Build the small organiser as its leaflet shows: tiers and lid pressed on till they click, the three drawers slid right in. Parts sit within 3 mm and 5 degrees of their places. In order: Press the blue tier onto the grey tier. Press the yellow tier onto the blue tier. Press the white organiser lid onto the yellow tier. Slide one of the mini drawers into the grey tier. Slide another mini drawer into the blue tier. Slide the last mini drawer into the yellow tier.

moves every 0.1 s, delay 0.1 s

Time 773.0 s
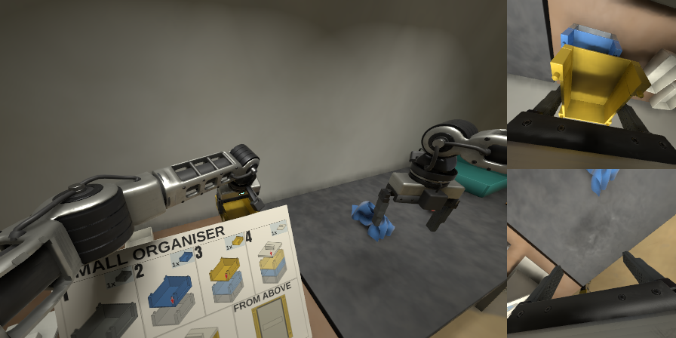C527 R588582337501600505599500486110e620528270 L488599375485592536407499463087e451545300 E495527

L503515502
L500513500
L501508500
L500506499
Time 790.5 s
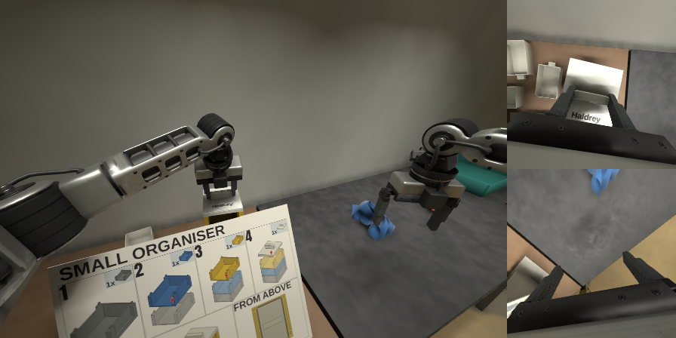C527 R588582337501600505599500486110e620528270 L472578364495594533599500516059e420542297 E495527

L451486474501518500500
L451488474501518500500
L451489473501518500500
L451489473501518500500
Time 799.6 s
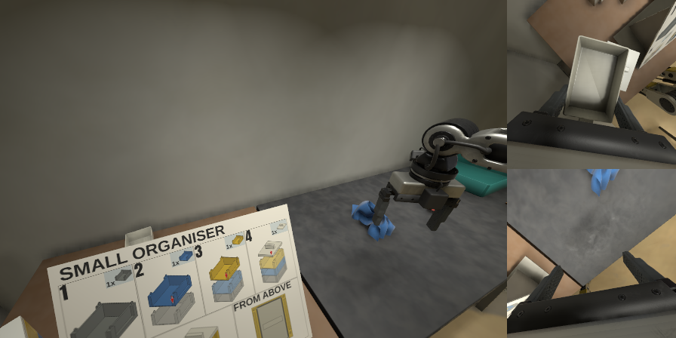C527 R588582337501600505599500486110e620528270 L373569265513597523586501449077e388518181 E495527

L492530456e526505470
L494541465500501499500
L497549476501503499500
L499553485502504499500
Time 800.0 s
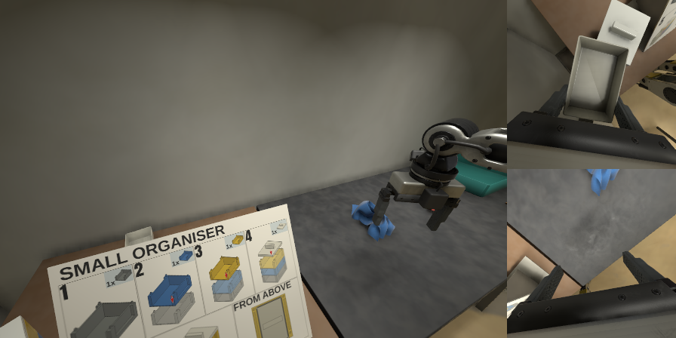C527 R588582337501600505599500486110e620528270 L370583248514596523587499451077e396521172 E495527

L501555490502506499500e497516498
L501555491502506499500e494518501
L501554492502506499500e491518505
L501553493502506499500e489518508
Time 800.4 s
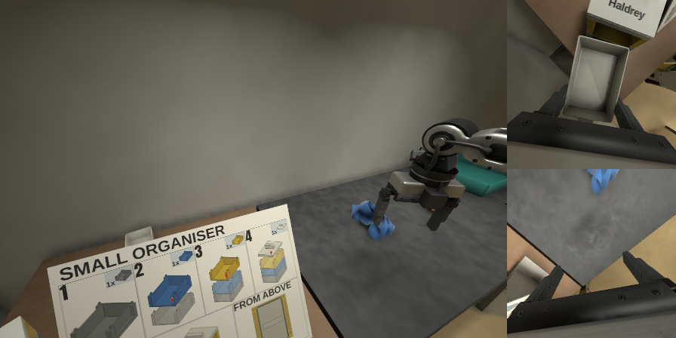C527 R588582337501600505599500486110e620528270 L370608243518595525583500444077e393528172 E495527

L503546498501504500500e489517509
L506535503500502500500
L506521506500501500500
L504511504
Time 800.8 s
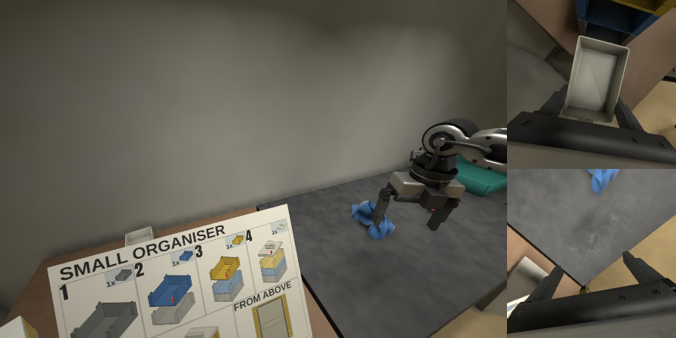C527 R588582337501600505599500486110e620528270 L372625243520595525580500439077e389534176 E495527

L502504502
hold
hold
hold
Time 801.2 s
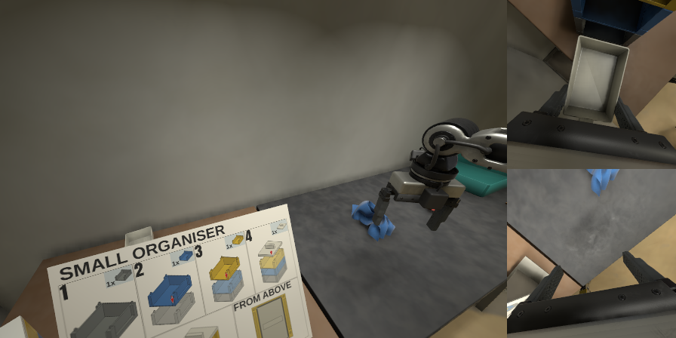C527 R588582337501600505599500486110e620528270 L373627244520595525579500439077e388534177 E495527

L500500500
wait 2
E504508
E514532
E527565
E540596
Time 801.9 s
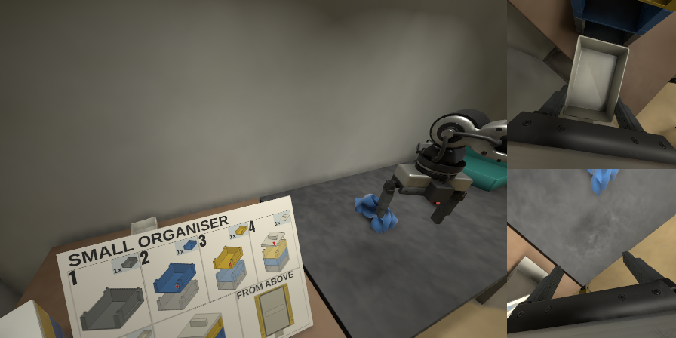C533 R594579334501600505598500481110e622525265 L374625251521595524576500436077e386532183 E498534

E548613
E548612
E539591
E524558
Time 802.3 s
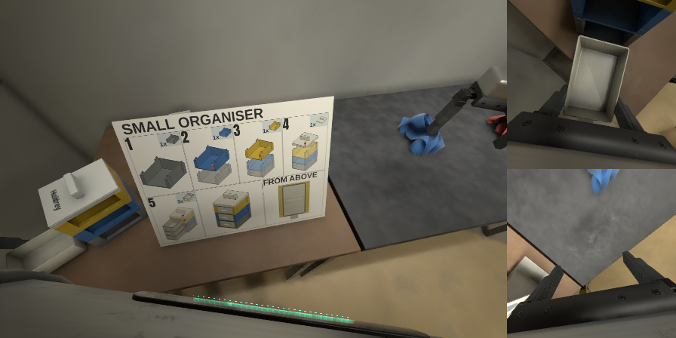C560 R613571319502600505592500462110e627517246 L380616282525595520562500422077e379523213 E509560

hold
hold
hold
hold
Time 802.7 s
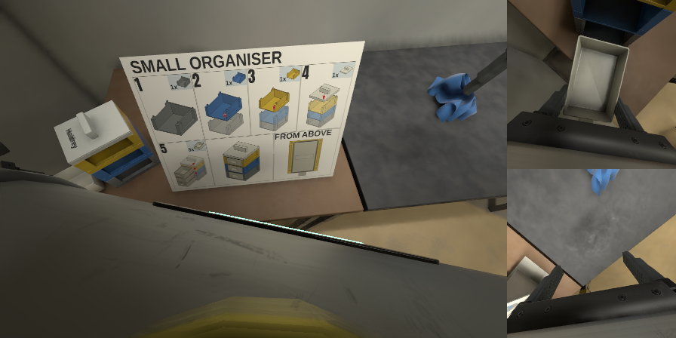C566 R616569316502600505591500458110e627516242 L383615288526595519559500419077e378522220 E511566

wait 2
L503501502
L507502504
L508502505
L508501505
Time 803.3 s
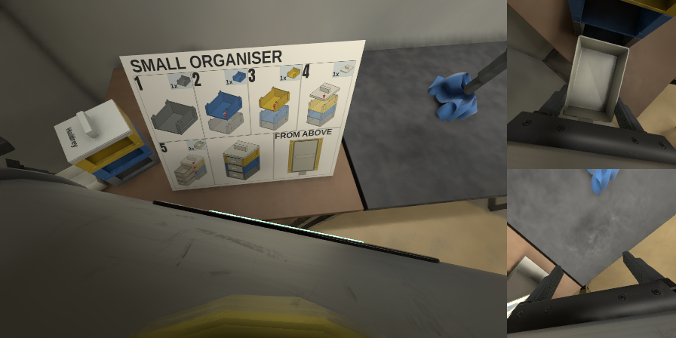C566 R616569316502600505591500458110e627516242 L385616290526595519559500419077e378522221 E511566

L507500505
L506500504
L505500504
L505500504
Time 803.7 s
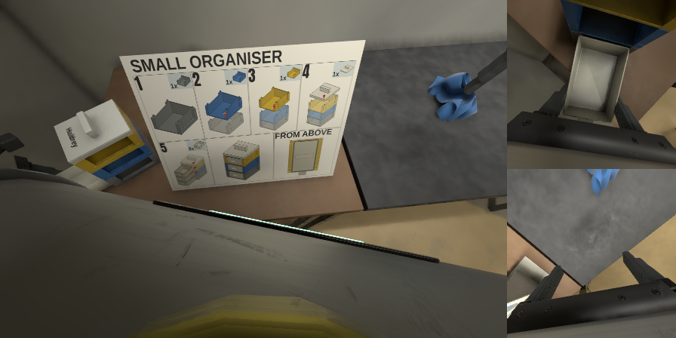C566 R616569316502600505591500458110e627516242 L387616292526595519559500419077e377521223 E511566

L505499504
L505499504
L507500505
L509500507
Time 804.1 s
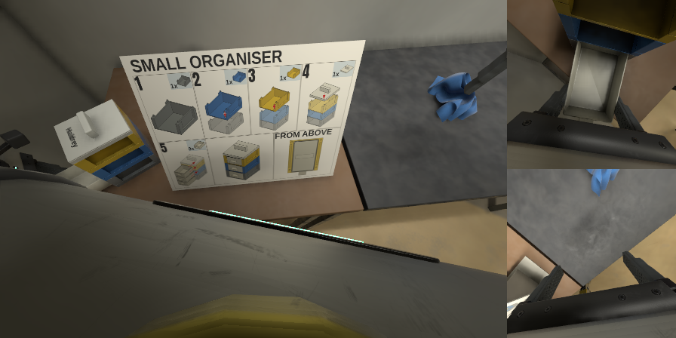C566 R616569316502600505591500458110e627516242 L390616293526595519559500419077e376521225 E511566

L511500508
L512500509e497502506
L510500507e498503506
L506500505e499503503
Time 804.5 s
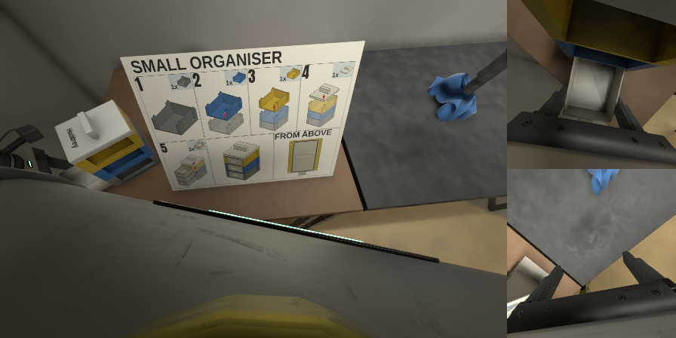C566 R616570316502600505591500458110e627516242 L395616297526595519559500419077e375523228 E511566

L503500502e500502500
hold
hold
hold
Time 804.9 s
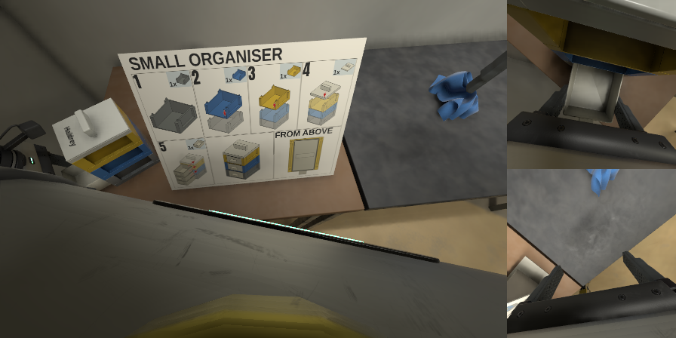C566 R616568316502600505591500458110e627515242 L395615297526595519559500419077e375521228 E511566

hold
L500500501500500500523
hold
hold
hold
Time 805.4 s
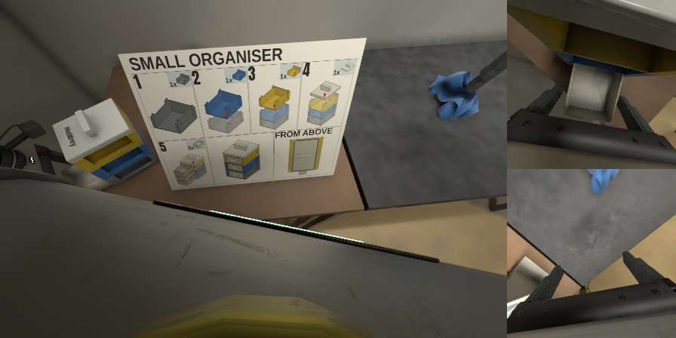C566 R616568316502600505591500458110e627515242 L395615297526595519559500419100e375521228 E511566

L499500499501500499500
L496501497502500497500
L492502494504500494500
L488502491506500491500
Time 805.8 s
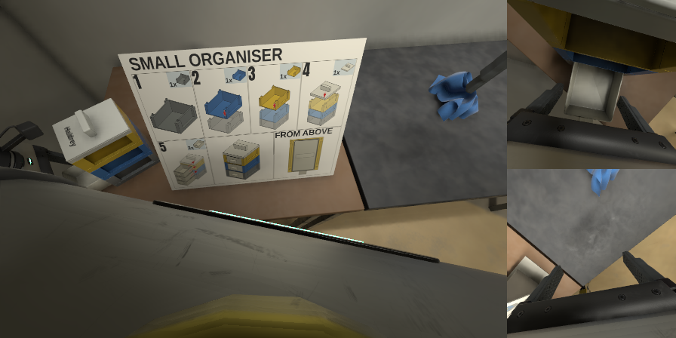C566 R616569316502600505591500458110e627515242 L394615297529593521559500419100e376523225 E511566

L485502489508500490500
L485502488509500489500
L486502489508500489500
L489502491506500492500
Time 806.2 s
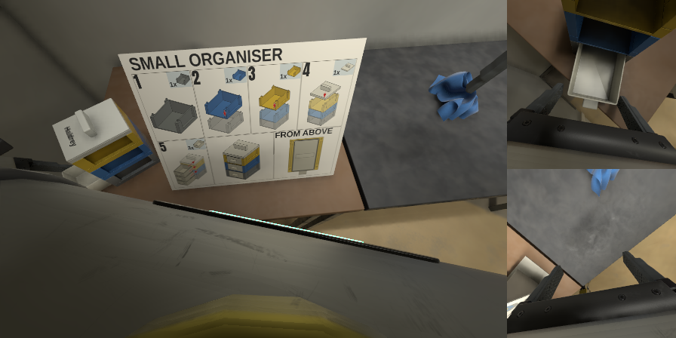C566 R616568316502600505591500458110e627515242 L388616292543585531559500419100e380530216 E511566

L492501494505500494500
L496501496
hold
hold
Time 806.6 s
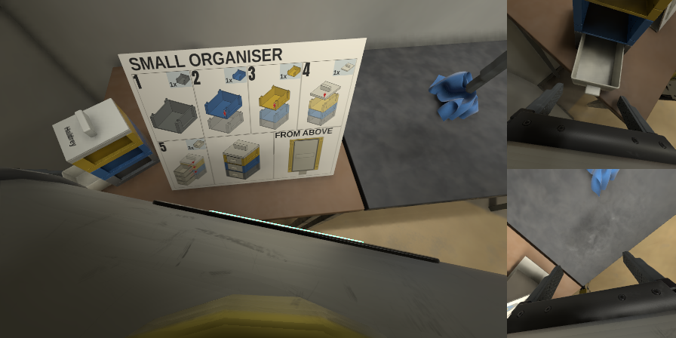C566 R616568316502600505591500458110e627515242 L385616290549579536559500419100e382534214 E511566

hold
L500500501500500500460
L500500501500500500460
L500500500500500500460
L500500500500500500482
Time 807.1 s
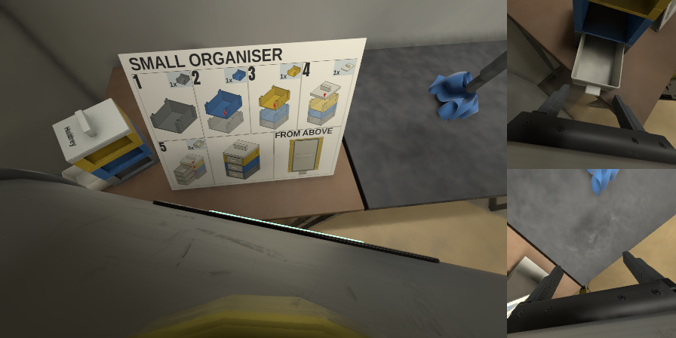C566 R616568316502600505591500458110e627515242 L385616290549579536559500419055e382534214 E511566

hold
hold
L503500502
L509500507
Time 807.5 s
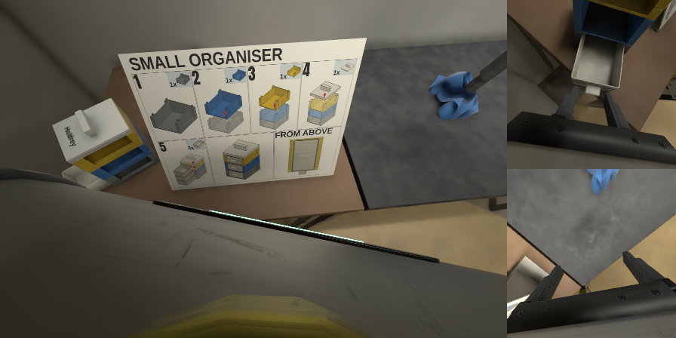C566 R616568316502600505591500458110e627515242 L385616290549579536559500419046e382534214 E511566

L516500512
L522500516
L526500519
L528500521
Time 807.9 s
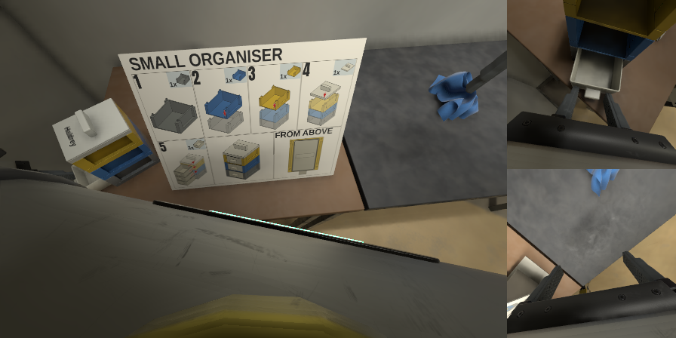C566 R616568316502600505591500458110e627515242 L394616297549579536559500419046e379533218 E511566

L525500518
L519500513e496500510
L511499508
L506499505
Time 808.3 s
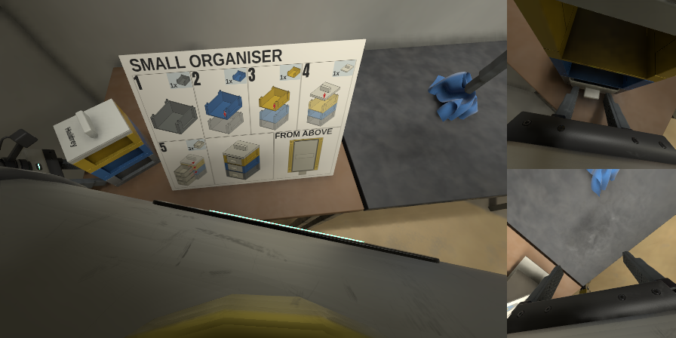C566 R616570316502600505591500458110e627516242 L403617303549579536559500419046e377533223 E511566

L503500502
hold
hold
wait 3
L494489495500500500540
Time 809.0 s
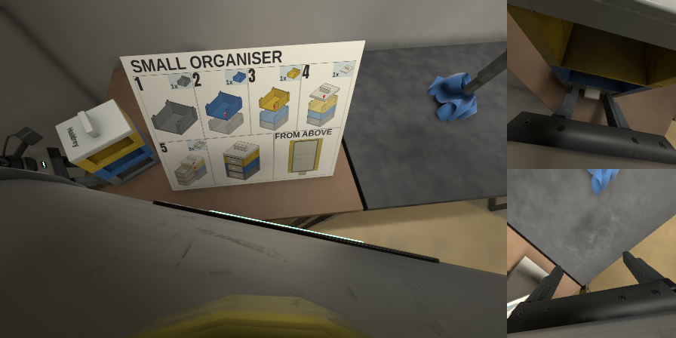C566 R616570316502600505591500458110e627516242 L403617303549579536559500419046e377533224 E511566

L486479492500500500540
L476477499498501503536
L469483512496502505500
L467495527494502507500e487497533
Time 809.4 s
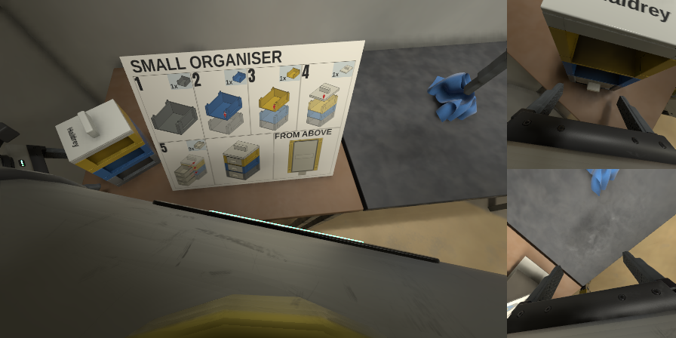C566 R616570316502600505591500458110e627516242 L396609303547582534558500419100e377529223 E511566

L468505538493502509500e485500546
L470509545493501510500
L475509548493499510500
L489506550494494509500
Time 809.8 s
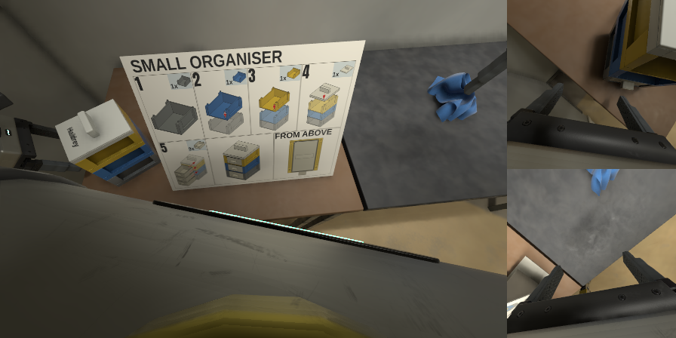C566 R616569316502600505591500458110e627516242 L383611319537590524557499417100e372528246 E511566

L504502551495489508500
L519498548496485506500
L530495544497483504500
L537493538499481502500
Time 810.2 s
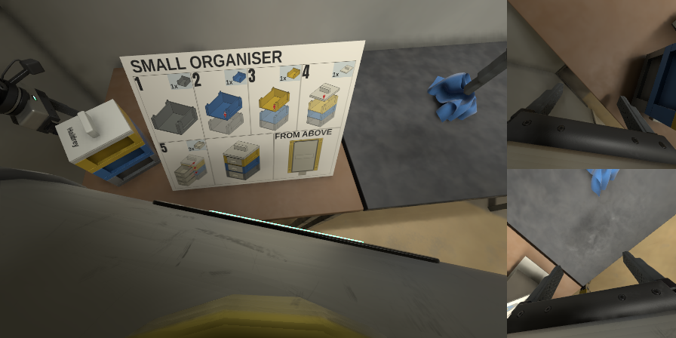C566 R616570316502600505591500458110e627516242 L387611340524594522570499428100e373526265 E511566

L539492535500481501500
L541492532500481500500
L543492531500480500500
L544491528500480500500e513496535
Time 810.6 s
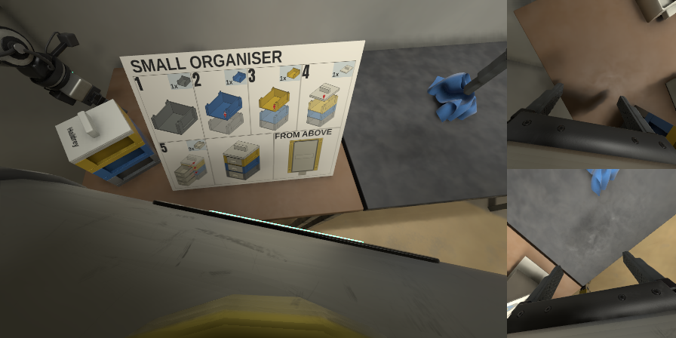C566 R616570316502600505591500458110e627516242 L404608355516595527587500450100e377526279 E511566

L544490527501480500500e516495536
L543490527501480500500e520495536
L544491526501481499500e524497538
L544491526501481499500e528494538
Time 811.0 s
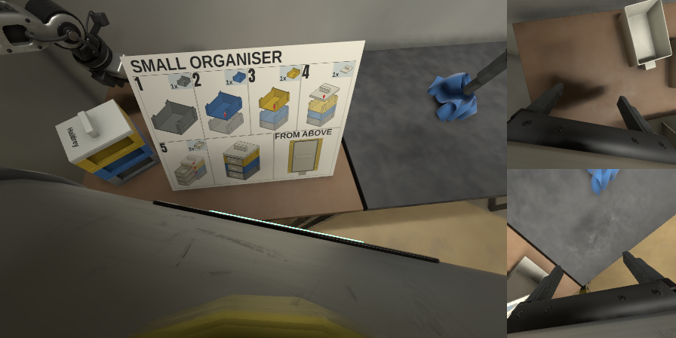C566 R616570316502600505591500458110e627516242 L423604366507595531597500477100e385524294 E511566

L544491526501481500500e532494538
L543491526501481500500
L542491525501481500500
L535493520501484500500
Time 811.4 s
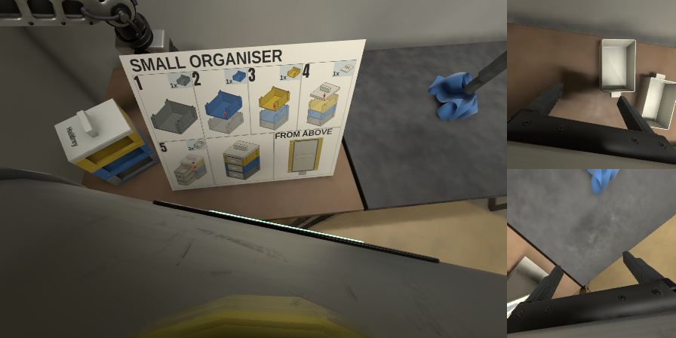C566 R616569316502600505591500458110e627515242 L442600377498594533600500505100e401522310 E511566

L526495515501489500500
L515497509501493500500
L507498504
hold
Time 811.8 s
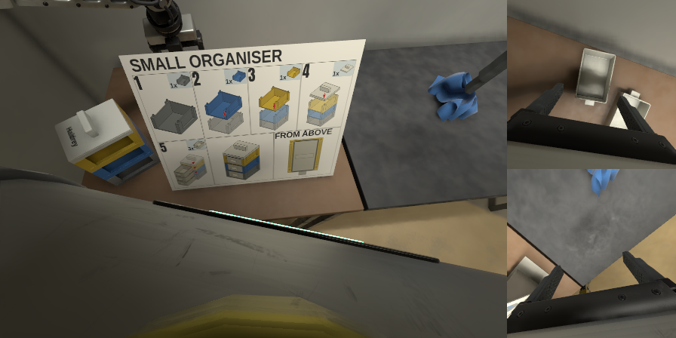C566 R616569316502600505591500458110e627515242 L452598383493594534598500520100e409522315 E511566

hold
L500500500
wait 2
L500513502
L501526504
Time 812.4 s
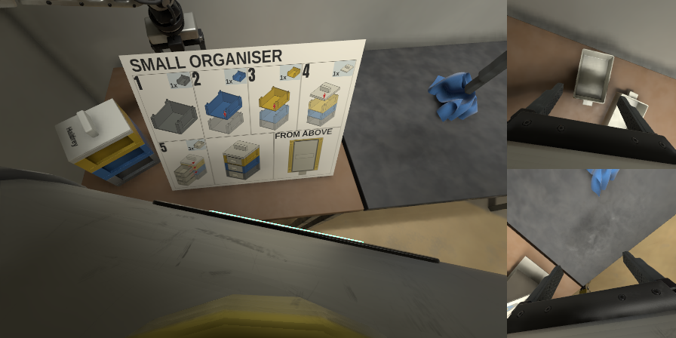C566 R616569316502600505591500458110e627515242 L452599384493594534598500520100e409523316 E511566

L501531505
L499528505
L499526504
L499523504
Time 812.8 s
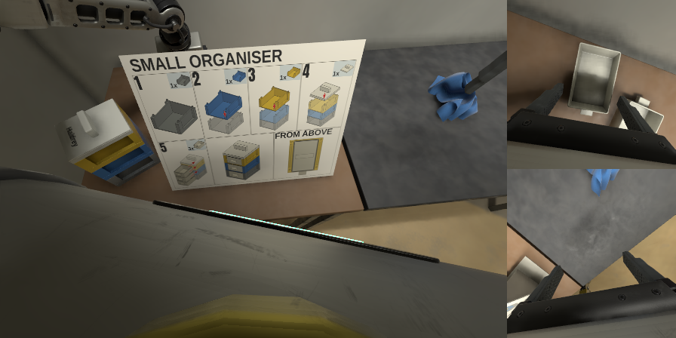C566 R616569316502600505591500458110e627515242 L452612385493594534598500520100e413529318 E511566

L500515503
L500507502
hold
L500501500
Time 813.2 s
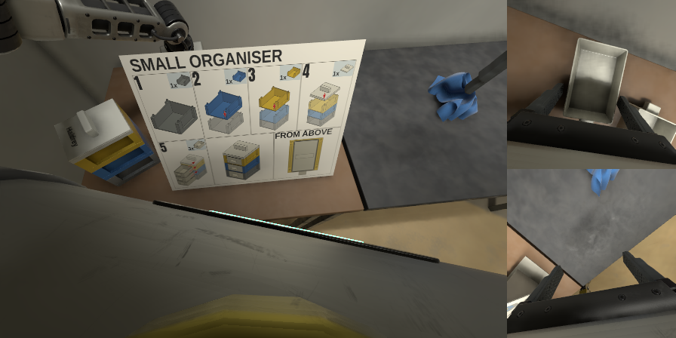C566 R616569316502600505591500458110e627515242 L452616386493594534598500520100e415532318 E511566

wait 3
L500500500500500500460
L500500500500500500460
L500500500500500500460
L500500500500500500490
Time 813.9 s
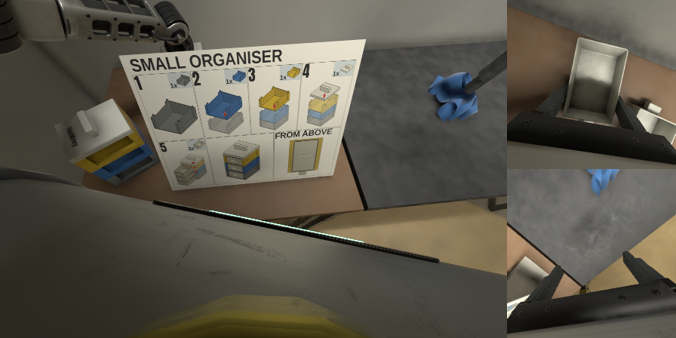C566 R616569316502600505591500458110e627515242 L452616386493594534598500520077e415532318 E511566

L500492500500500500490
L500478500500500500490
L494466496500502500500
L483463490499507500500e473477486
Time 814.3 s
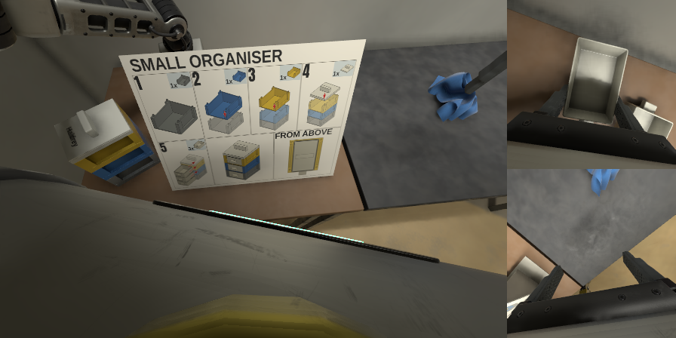C566 R616569316502600505591500458110e627515242 L452610386493594534598500520077e411528317 E511566

L471467484499512500500
L461474479499516500500
L456478475499517500500
L455478475499518499500
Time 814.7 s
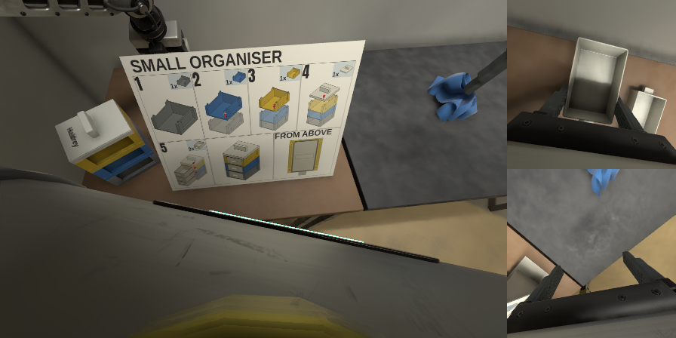C566 R616569316502600505591500458110e627516242 L438598379500594534600500501077e394522304 E511566

L456479474499519500500
L456479473499519500500
L457479471499518500500
L459480468499518500500
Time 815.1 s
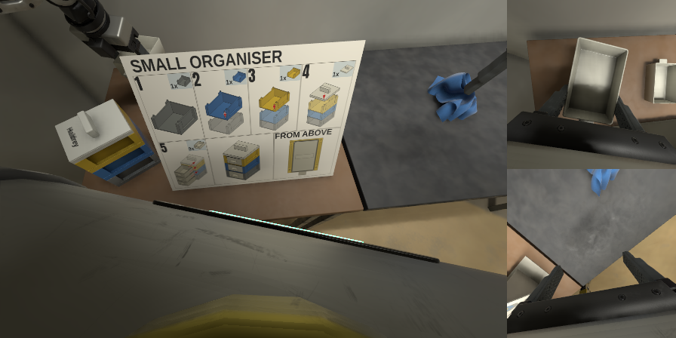C566 R616569316502600505591500458110e627516242 L419588368509594532596500473077e380522285 E511566

L460481466499518501500
L462481463499518501500
L465482460498518501500
L467483457498517501500
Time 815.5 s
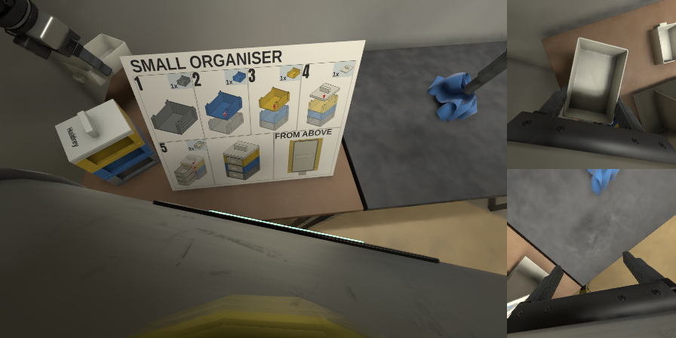C566 R616569316502600505591500458110e627516242 L402580352516595528586500449077e373526265 E511566

L469484454498516501500e496514458
L472485452497515502500e499518462
L475487450497515502500
L476489449497514502500
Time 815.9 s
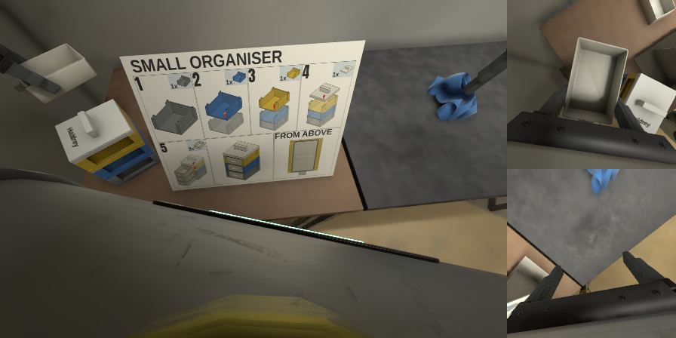C566 R616569316502600505591500458110e627516242 L389573332520596521572500430077e372532248 E511566

L478493447498513502500
L479497446498513502500e509512459
L482506447499511501500e513514458
L487518449500507499500
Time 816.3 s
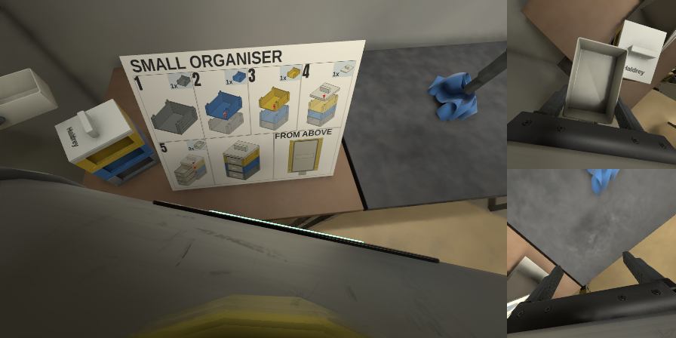C566 R616569316502600505591500458110e627515242 L380570310521596515557501417077e376538230 E511566

L493530456500503498500e518503457
L500540465501499497500e519502462
L505546474502496496500e520509468
L507548479503495496500e519507473
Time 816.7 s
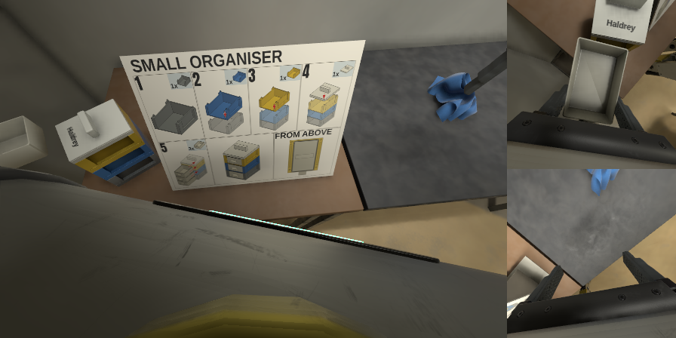C566 R616569316502600505591500458110e627516242 L378585292525595516554500416077e384541213 E511566

L509543486502496497500e511496482
L511533495501497498500e502489493
L510521501e497489500
L506511502e496491503
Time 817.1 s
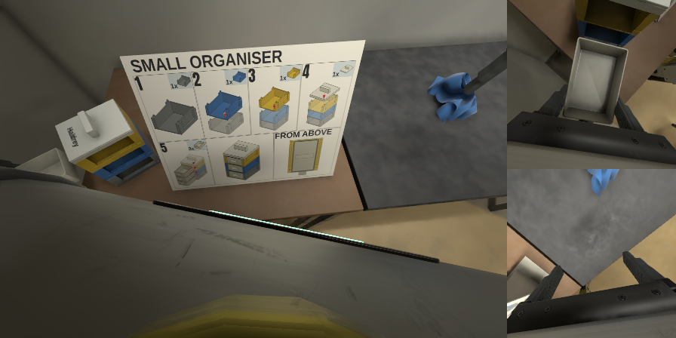C566 R616569316502600505591500458110e627516242 L382602288528594520559499419077e386538209 E511566

L502504501e498495501
Le499496500
L500500500
hold
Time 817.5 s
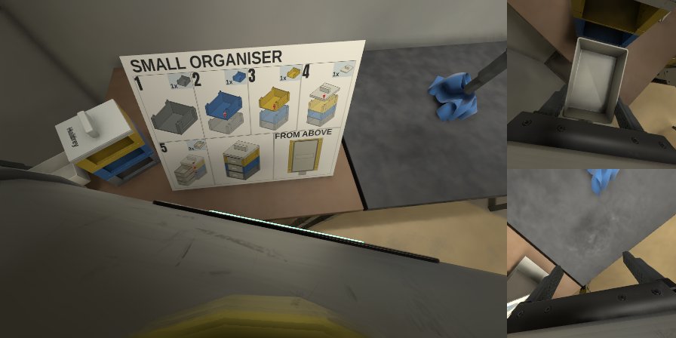C566 R616569316502600505591500458110e627516242 L383603288528594520559499419077e385536209 E511566

hold
hold
E505495
E517484
E526475
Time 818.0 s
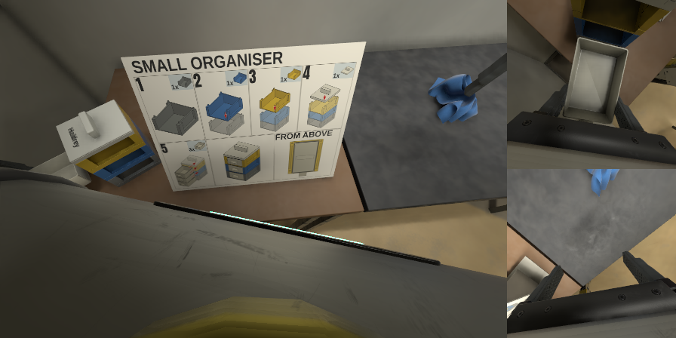C564 R618570313502600504590500456110e627516239 L384604290529594519557499418077e385537211 E513565

E523477
hold
hold
hold
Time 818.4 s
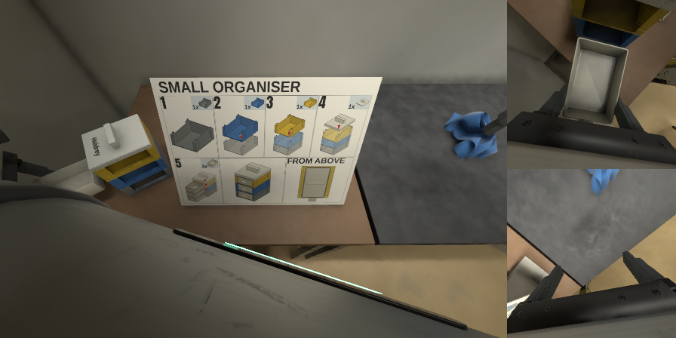C560 R623571302503600504586500449110e627517228 L388605298530594517551499414077e383538219 E517560

hold
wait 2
L504501503
L509502506501501500500e496494505
L510502506e495490506
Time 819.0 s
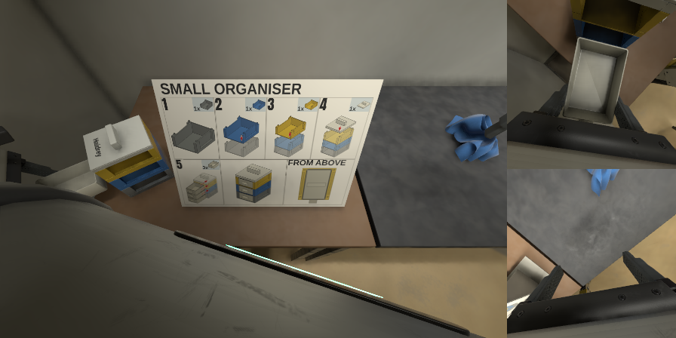C560 R623571302503600504586500449110e627517228 L390605299530594517550500413077e382537220 E517560

L509501505e496492505
L507500504e496492507
L506500503e496491507
L506500503e497492505
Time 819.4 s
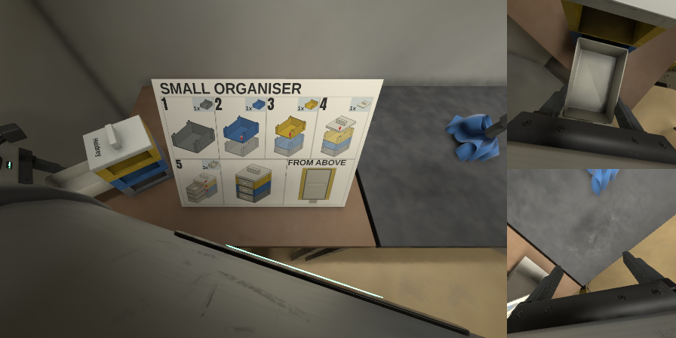C560 R623571302503600504586500449110e627517228 L394606301530594517550500413077e381533222 E517560

L506500503e497493506
L505500503
L506499504
L507499505
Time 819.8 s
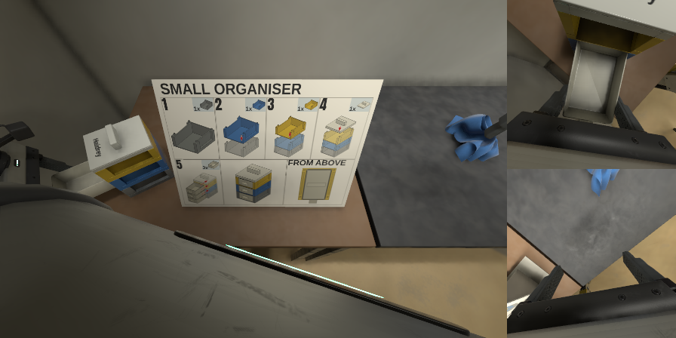C560 R623571302503600504586500449110e627517228 L396606302530594518550500413077e379531224 E517560

L509500506
L512501507
L513500507
L514500508
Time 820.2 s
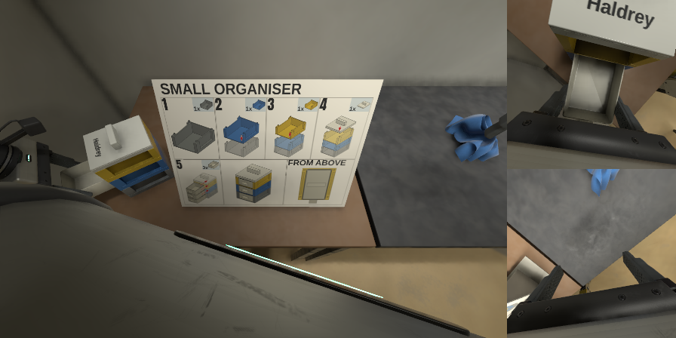C560 R623571302503600504586500449110e627517228 L401606305530594517550500413077e378531228 E517560

L513500508
L508500505
hold
hold
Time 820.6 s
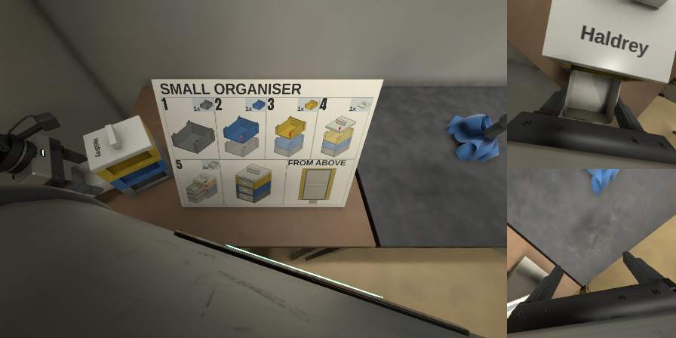C560 R623571302503600504586500449110e627517228 L405606307530594517550500413077e377531230 E517560

hold
hold
L500500500500500501523
hold
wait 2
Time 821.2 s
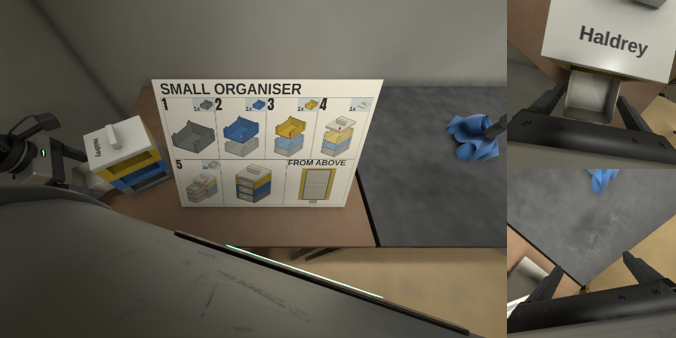C560 R623571302503600504586500449110e627517228 L404606307530594518550501413100e377530230 E517560

L494501496
L482503489e505502488
L474505484499499499500e507504483
L473505484
